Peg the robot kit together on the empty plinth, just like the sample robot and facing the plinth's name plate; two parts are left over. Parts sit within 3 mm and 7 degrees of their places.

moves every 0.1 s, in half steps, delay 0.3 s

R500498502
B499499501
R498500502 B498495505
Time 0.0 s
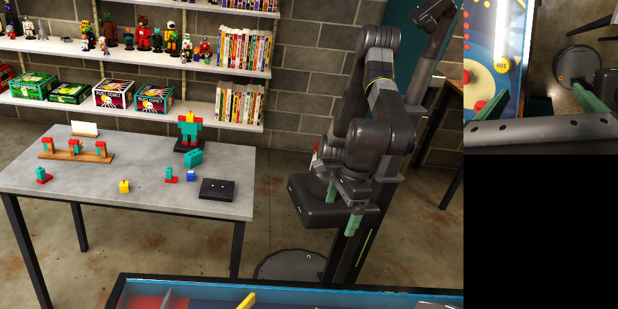C533 R580642410500600500486500599110e607553493

B496489509
B493483514
B491478519
B489473523
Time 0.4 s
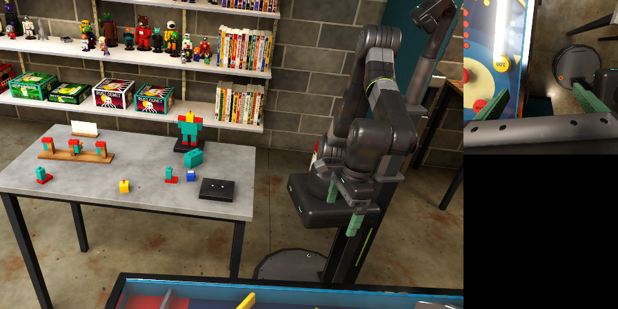C533 R581642410500600500484500599110e607553494

B487468527
B485464532
B484459536
B482455539
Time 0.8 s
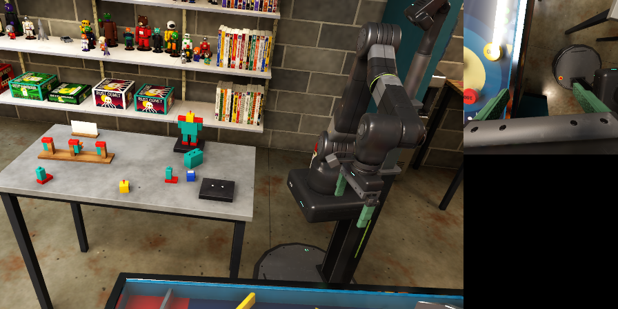C533 R591642419500600500478500598110e611553503

B481451542
B480447545
B478444548
B477441551
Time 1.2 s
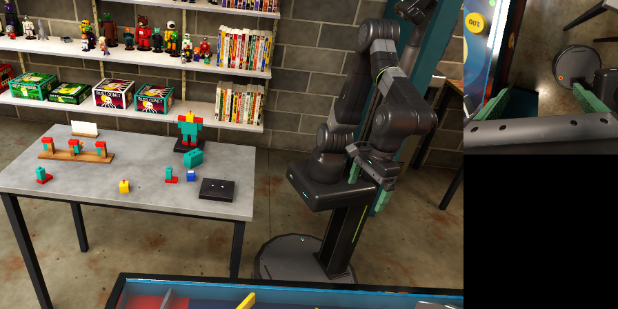C533 R607642436500600500467500595110e617553521

B477439553
B476436555
B476435556
B475434557
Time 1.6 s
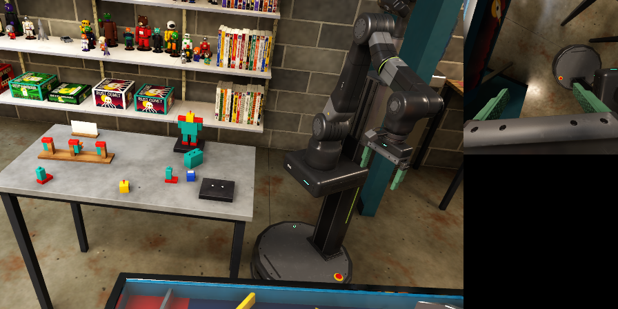C533 R625642461500600500453500588110e622553545

B475433558
B475432558
B475432558
B475433557
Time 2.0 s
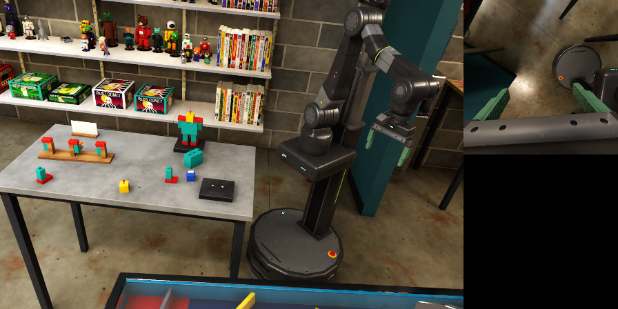C533 R641642493500600500439500579110e623553575

B475435556
B476436555
B477438554
B477440552
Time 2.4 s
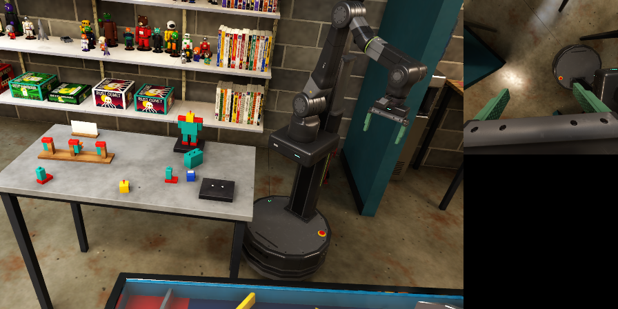C533 R652642532500600500424500565110e617553613

B478443549
B479446546
B481449543
B482453540
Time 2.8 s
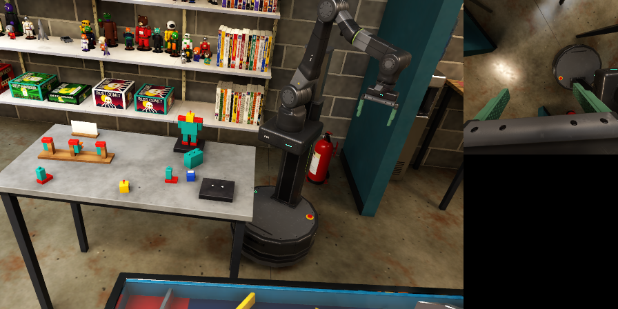C533 R655642561500600500416500553110e610553632

B483458537
B485462533
B487467529
B488472525
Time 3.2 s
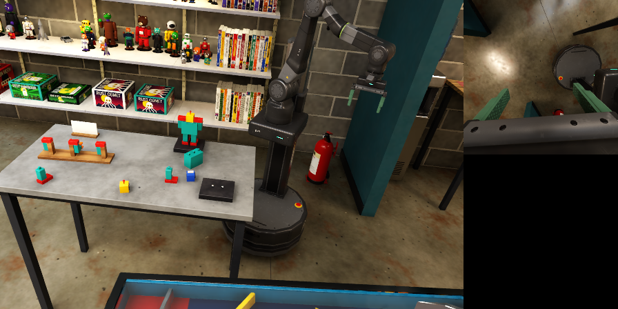C533 R653642590500600500409500541110e597553657

B490477520
B492482516
B495487511
B497492506
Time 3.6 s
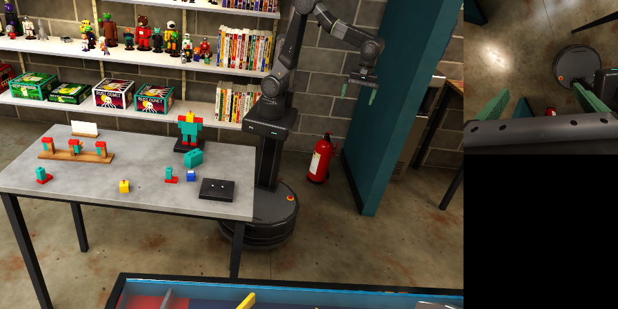C533 R651642606500600500406500533110e590553669

hold
B502496500
B505489500
B508481500
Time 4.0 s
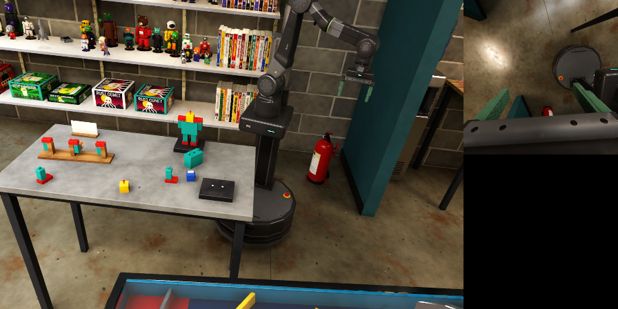C533 R650642610500600500405500531110e587553672

B511475500
B513469500
B516462500
B518457500
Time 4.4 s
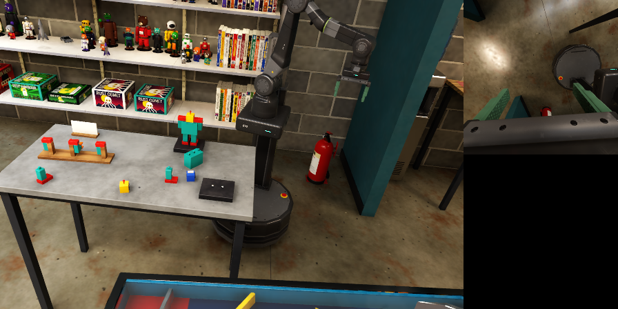C533 R643642610500600500405500531110e582553671

B520452500
B522447500
B524444500
B525441500
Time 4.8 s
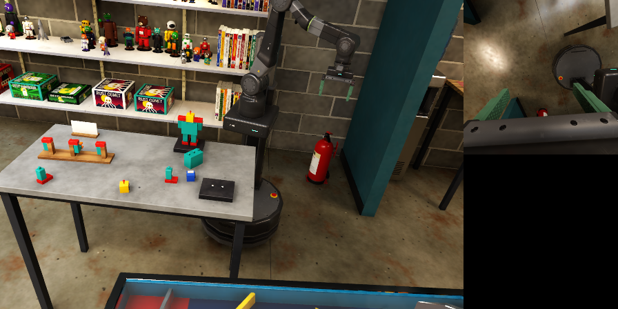C533 R621642608500600500405500531110e559553669

B526438500
B527436500
B527436500
B527436500
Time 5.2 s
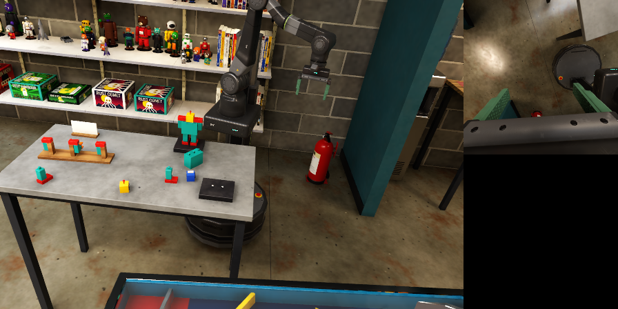C533 R593642605500600500405500531110e530553667

B527436500
B526437500
B525440500
B524443500
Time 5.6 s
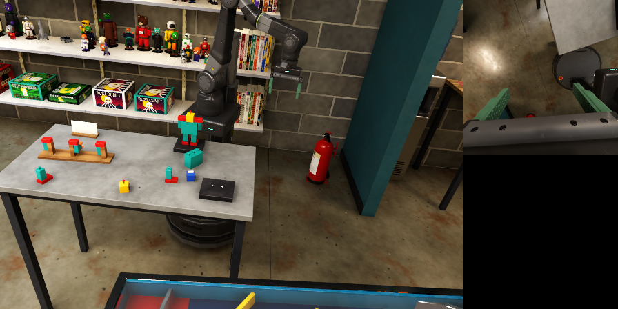C533 R566642603500600500405500531110e507553665

B523446500
B521450500
B519456500
B517461500
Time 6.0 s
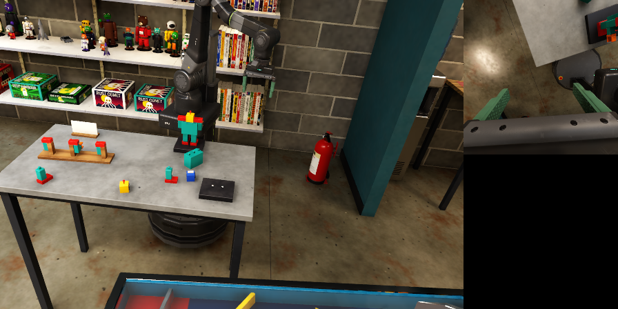C533 R537642601500600500405500531110e478553663

B514466500
B511473500
B509480500
B506486500
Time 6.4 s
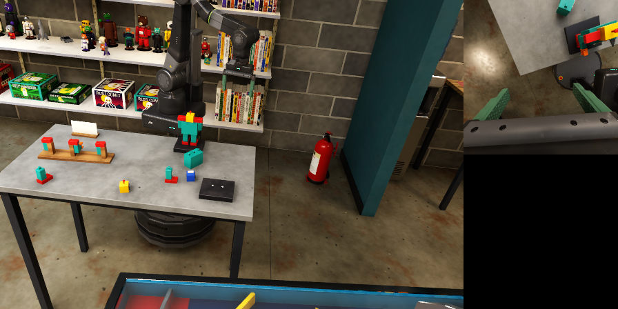C533 R516642599500600500405500531110e456553661

B503493500
hold
hold
hold
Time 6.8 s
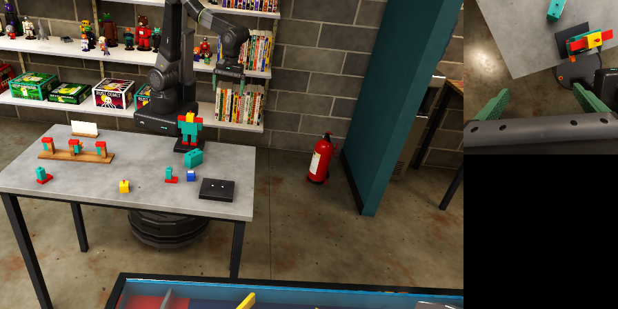C533 R507642598500600500405500531110e445553660

hold
R494500499
R483502495
R469506487500500500460
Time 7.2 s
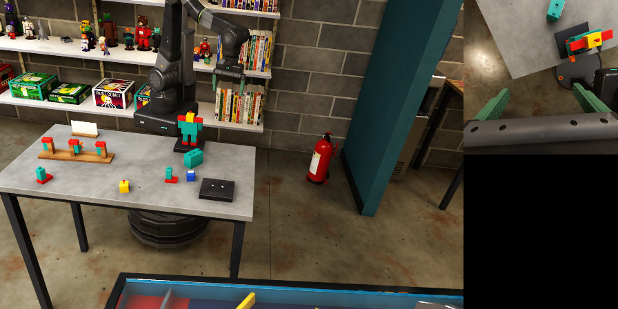C533 R508642598500600500405500531110e445553660

R451510478500500500460
R437514469500500500460
R420518462
R405520456500502500460
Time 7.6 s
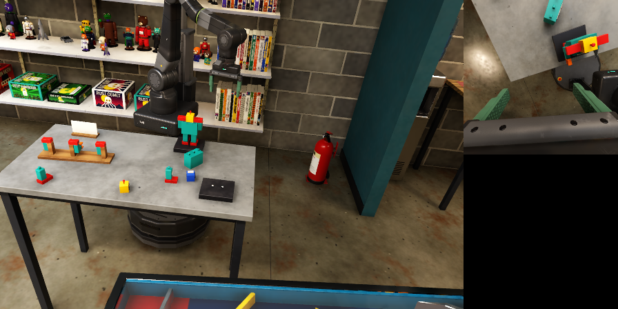C533 R503643596500600500405500531110e444553660

R395522450498502500477
R391522449498502500500
R391522447
R389524447500502502500
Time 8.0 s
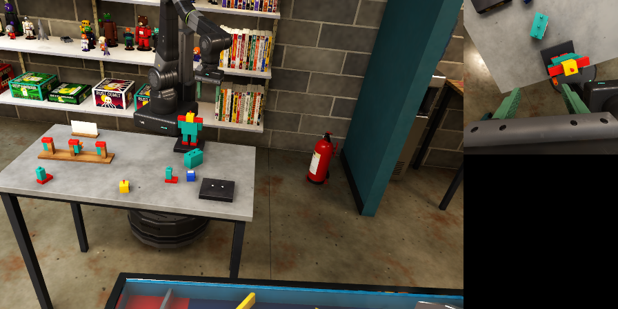C533 R485647587500600501405500532070e439552659

R389524447
R389522447498502502500
R389522447498502500500
R391522447498502500500
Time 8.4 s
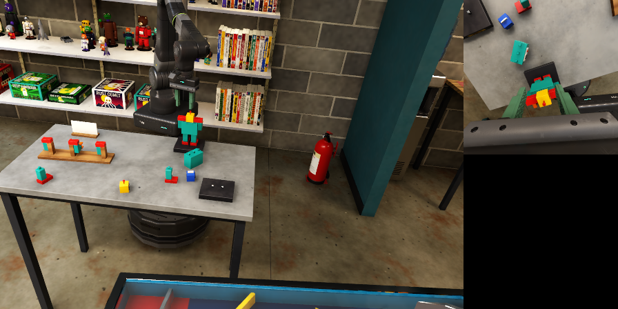C533 R461653575500600501406500533050e436553655

R391522447
R389522447498502502500
R388524445
R391524447500502502500
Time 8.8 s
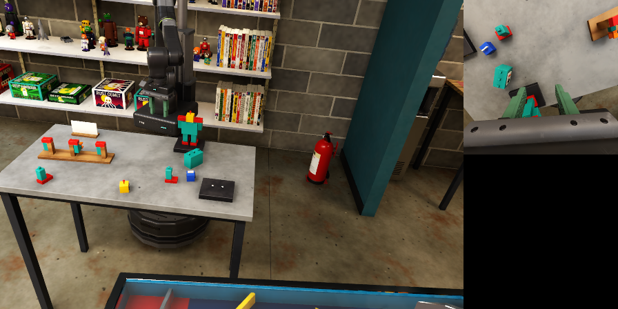C533 R436658563501600500406501534050e432554646

R391522447500504502500
R391522447
R391524447
R391524447498502500500
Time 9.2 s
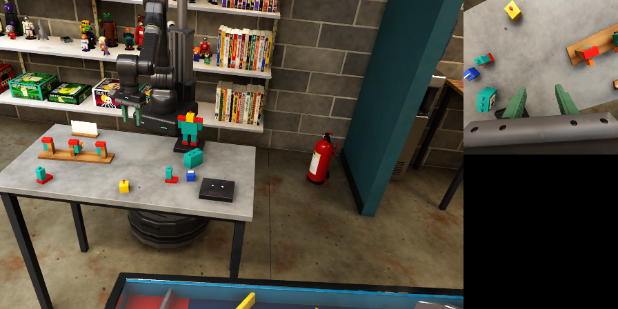C533 R412663551501600501407500536050e427559632

R391524449
R391524449498502502500
R391526449498502502500
R393526448
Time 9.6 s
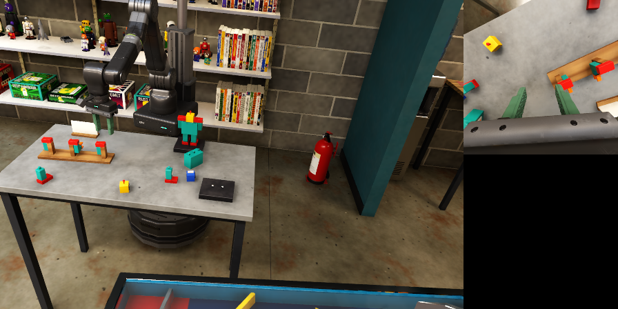C533 R385669537501600500407501538050e414569614

R393526448500502500500
R393528448
R398530451498502502500
R407530456
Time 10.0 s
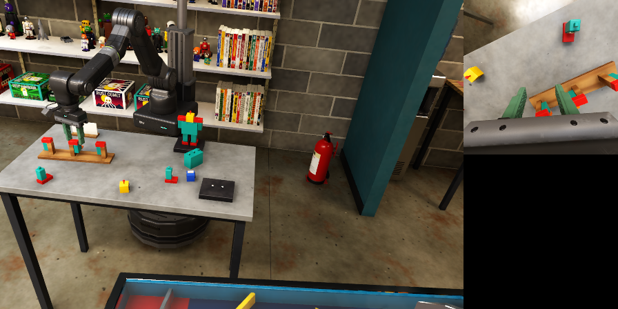C533 R361675525501600501408501539050e401582601

R425530465
R442530474
R469528485
R489526494
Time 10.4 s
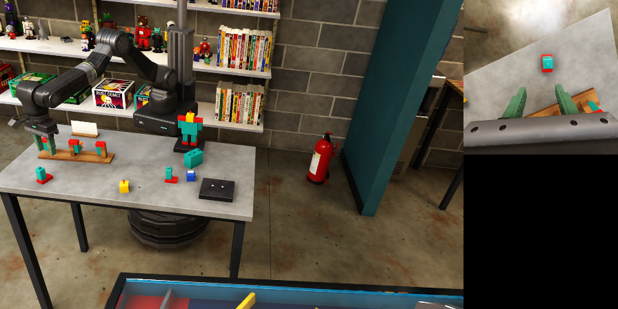C533 R340682515500600500408500540050e389600590

R500514500
hold
hold
hold
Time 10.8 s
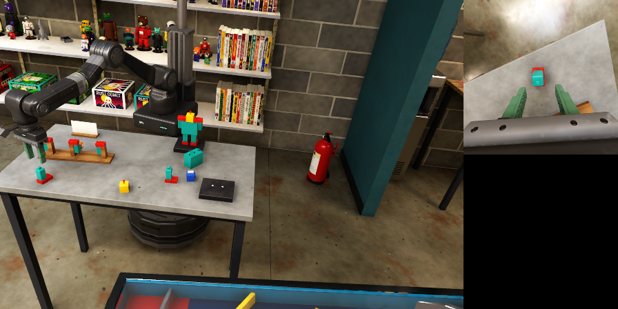C533 R335688513500600500408500540050e386606587

hold
hold
R504498501
R505496503
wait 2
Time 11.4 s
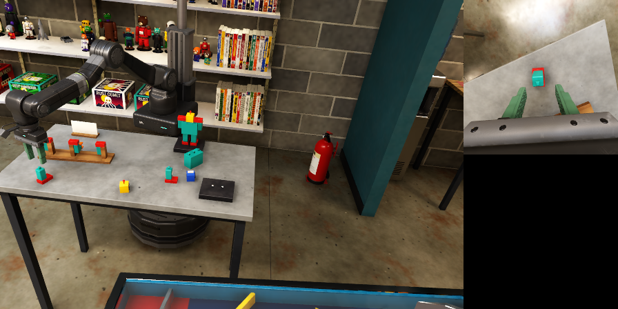C533 R336688513500600500408500540050e386606587

hold
R502514498500502500500
R503530493500504500500
R503546493500504500500
R504552497
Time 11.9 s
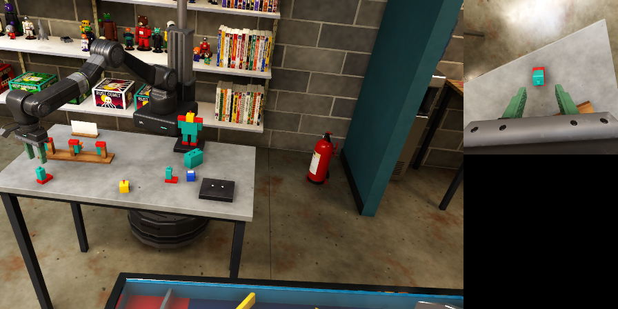C533 R336688513500600500408500540050e386605588

R502550500
R502544502
R500534502
R500522502
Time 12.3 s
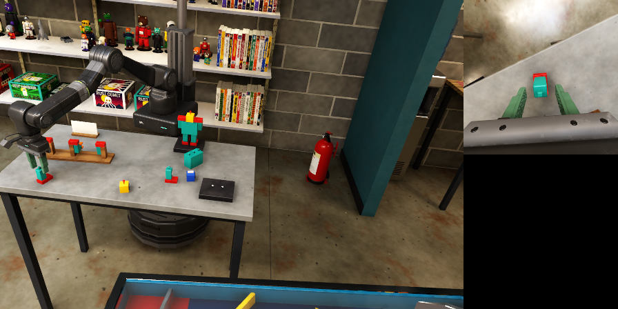C533 R336699512500600500409500542050e386610585

R500508502
hold
R502498502500500500460
R502498502500500500460
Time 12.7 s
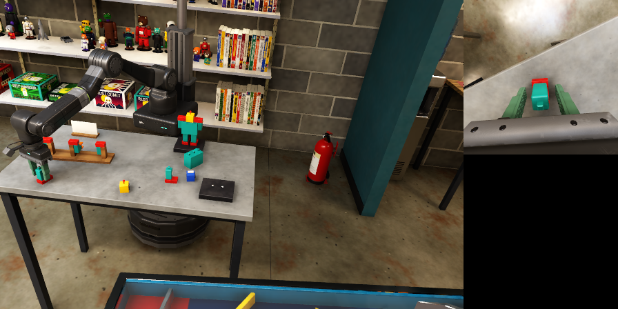C533 R336706512500600500409500542050e385614583

R502498502500500500460
R500498502500500500460
hold
hold
hold
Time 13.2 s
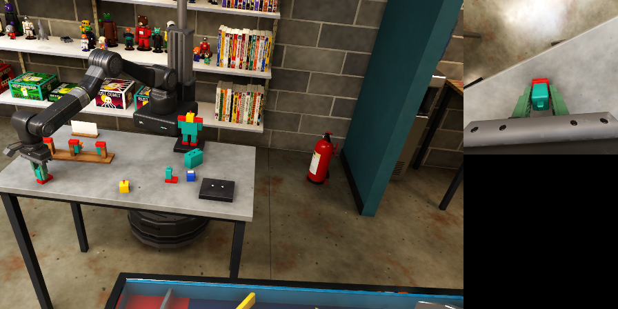C533 R336706512500600500409500542024e385614583

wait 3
R502482502
R509466503
R533462502
R559466501
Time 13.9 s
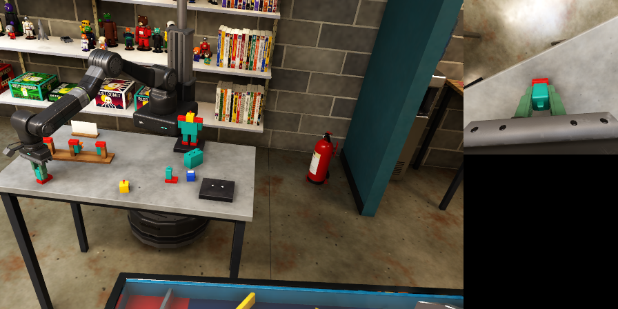C533 R336705512500600500409500542024e385614583

R584468501500498500500
R604470503500496500500
R616472503500494500500
R620472503500492500500
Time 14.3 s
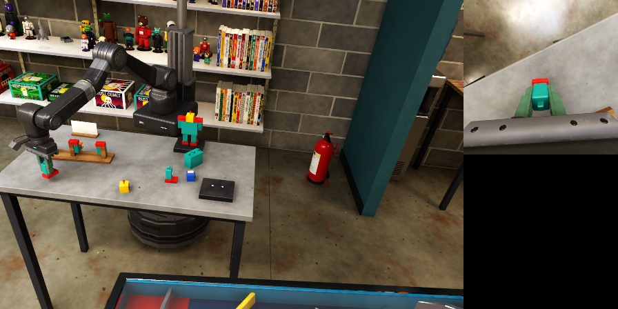C533 R345698512500600500409500542024e389607585

R622474502502492498500
R622476502502492498500
R622478502500490500500
R623478504500490500500
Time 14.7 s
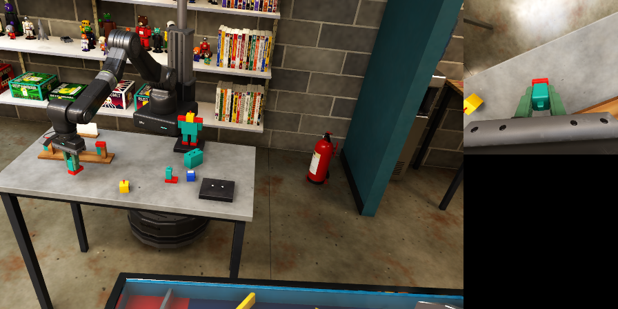C533 R374691512500600500407500537024e407593590

R623478504500492498500
R622480502500492498500
R622482502500490500500
R622484502500490500500
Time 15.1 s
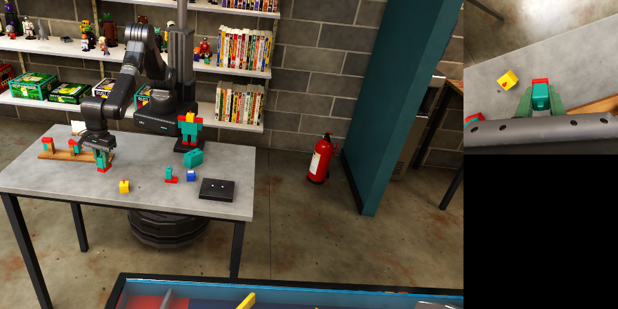C533 R398687513500600500405500531024e418588592

R623486504500490498500
R621488505500492498500
R621490505500492500500
R623492504500490500500
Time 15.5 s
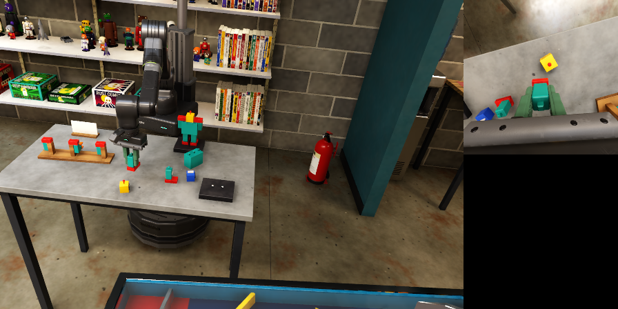C533 R430684513500600500403500523024e435584596

R622494502500490498500
R622496502500492498500
R623502504500492498500
R621508505500492500500
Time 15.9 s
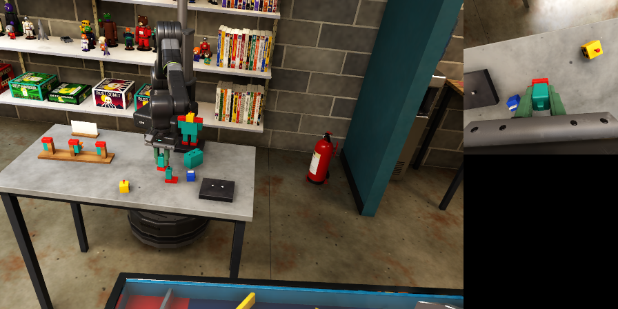C533 R454682513499600500401499517024e445585597

R614512504500494500500
R604518503500496498500
R584526503500496498500
R562530503
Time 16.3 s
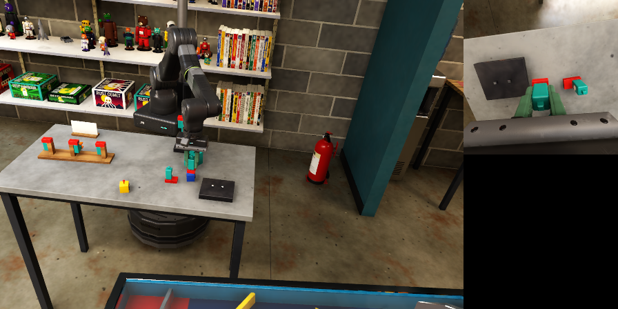C533 R484684514499600501401499511024e462592597

R533530502
R511526502
R501514504
R499504504
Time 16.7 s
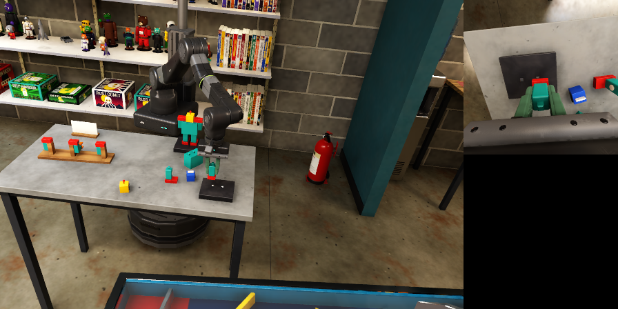C533 R498690514500600501400500509024e469598596

R498498502
hold
hold
hold
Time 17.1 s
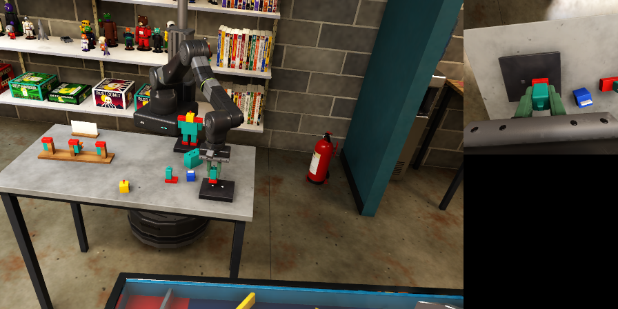C533 R499693514500600501400500509024e470600595

R496498503
hold
R496496503
hold
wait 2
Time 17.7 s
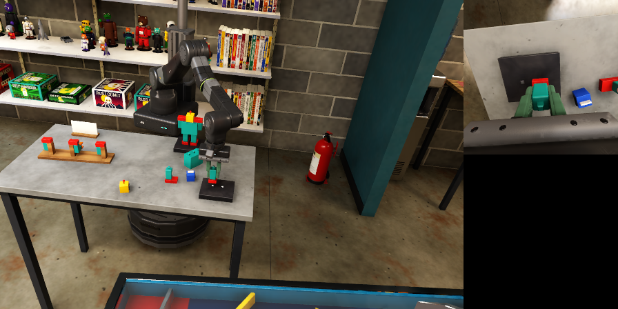C533 R498693514500600501400500509024e470600595

R500510498
R501520496
R500522498
R498516500
R498512502
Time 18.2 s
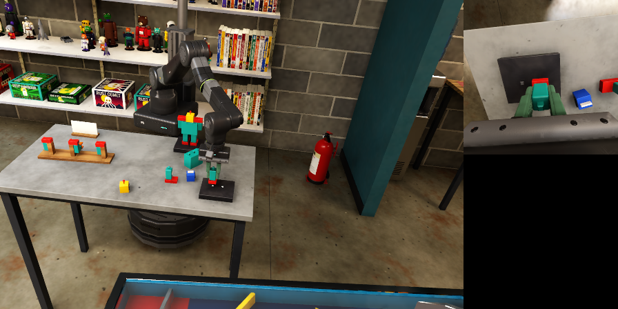C533 R498695514500600501400500509024e470600595

R498512502
R498518502
R498520502
R498522502
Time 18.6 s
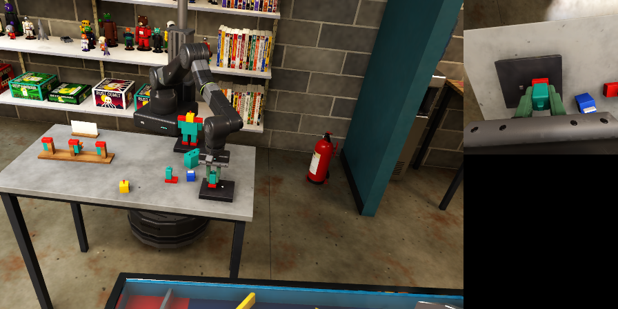C533 R498698513500600500400500509024e470602594

hold
hold
hold
R499518504
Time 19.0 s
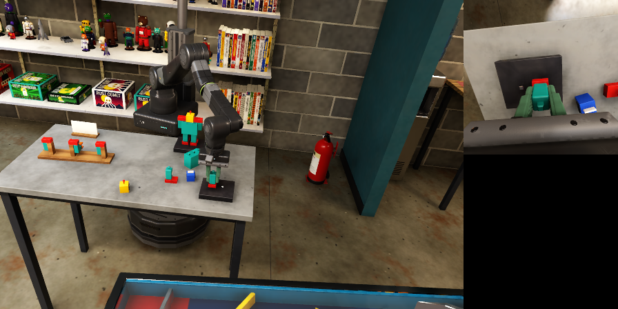C533 R498698513500600500400500509024e471603593

R499514504
R498512502
R496508503
R497508505
R497506507
R499506506
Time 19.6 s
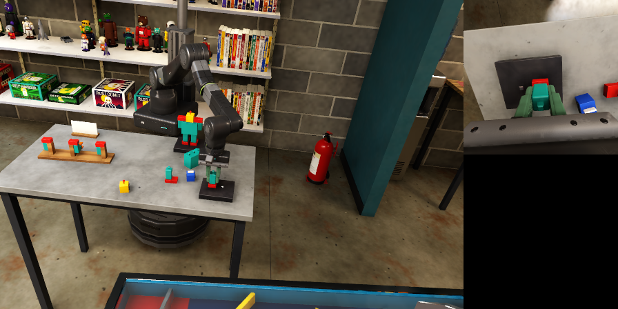C533 R498698513500600500400500509024e471603593

hold
R501506506
hold
R501506504
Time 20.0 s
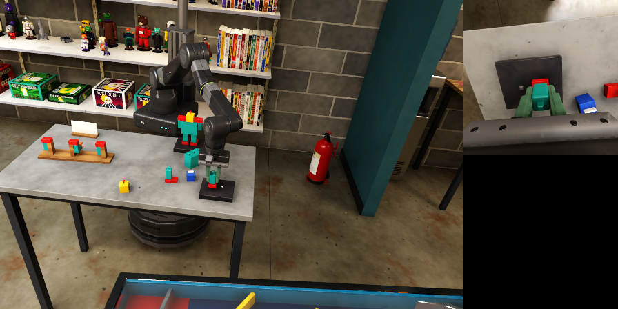C533 R498698513500600500400500509024e470602594

R500506502
hold
hold
R498506500
R496506501
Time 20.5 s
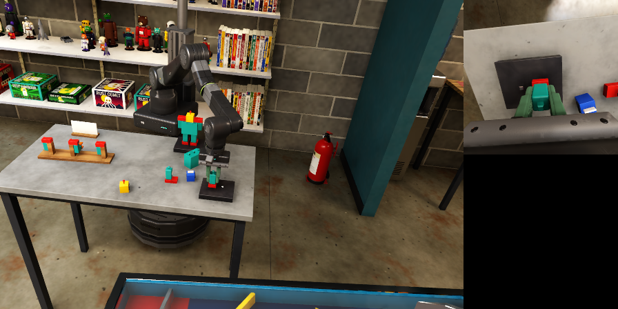C533 R499698513500600501400500509024e471603593

hold
R494506503
R493506505
hold
hold
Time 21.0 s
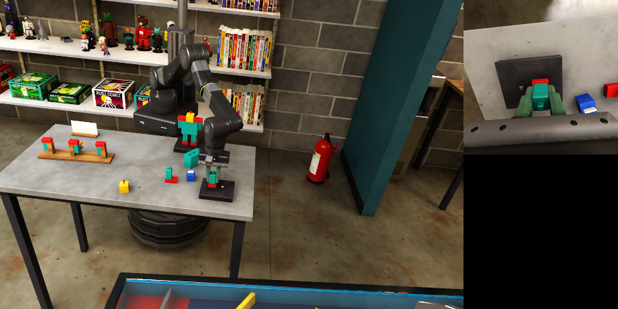C533 R498698513500600501400500509024e470603593

R495506507
R496506509
hold
R499504508
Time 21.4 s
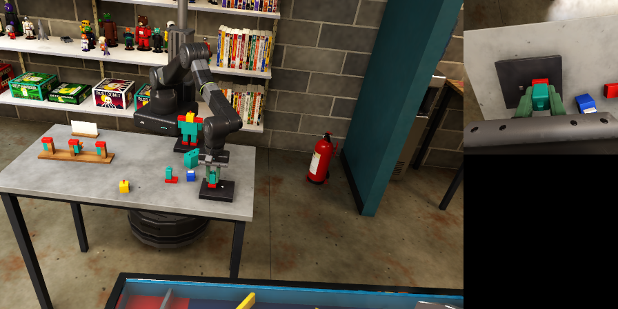C533 R498698513501600500400501509024e470602594

R503506506
R505506505
R507506503
R506504501
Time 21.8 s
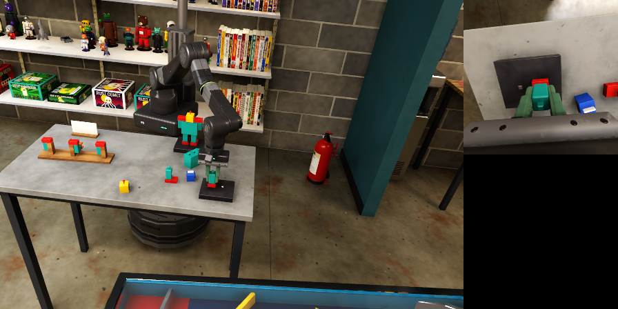C533 R498698514500600500400500509024e470602594

R504502501
R501500504
R499502504
R498502502498500500500
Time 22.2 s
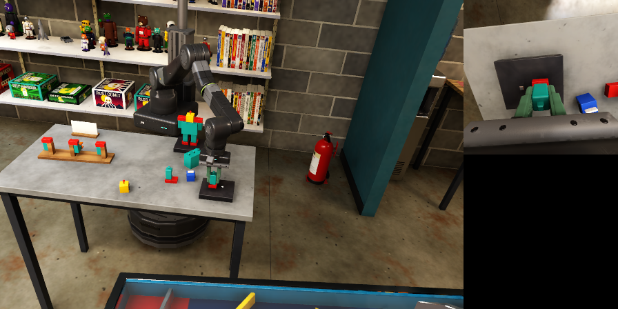C533 R499699513499600501400499509024e471603594

R498504502
R498504502
R498504502498500500500
R498504502
